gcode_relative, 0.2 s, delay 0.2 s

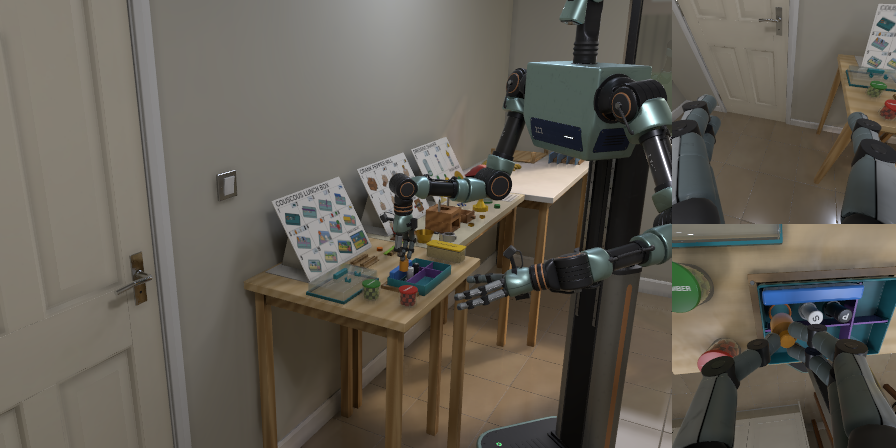R 476 -237 965, -7 -6 -100, -76 -64 9, 6, tips 0 -11 145, 12 12 147, -12 10 146. L 560 313 1082, 75 -58 -32, -62 -78 -4, 126, tips 0 75 145, 12 -74 147, -12 -74 147. Base. Camera 1244 1481 1661, -29 -91 -30, -95 30 -1

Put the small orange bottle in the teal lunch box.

T1 G91 G1 X0.2 Y0.0 Z-17.0 A0.0 B0.0 C0.0 S0.0
T2 G91 G1 X0.3 Y0.1 Z-0.2
